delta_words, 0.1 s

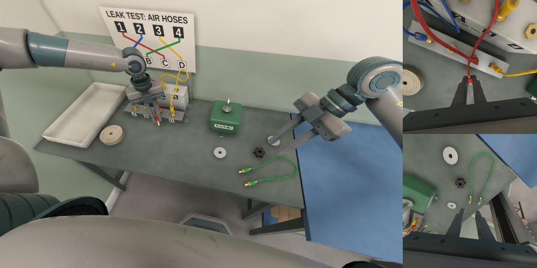R 237 418 247, -47 87 -13, 26 0 -96, 34. L -201 526 457, 7 100 -6, 94 -4 34, 15. Camera 1401, 0 82 58, 100 0 0

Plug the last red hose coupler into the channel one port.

R right 0 L left 25 up 49 away 30 tipaway 10 cw 9 tipright 5 close 15
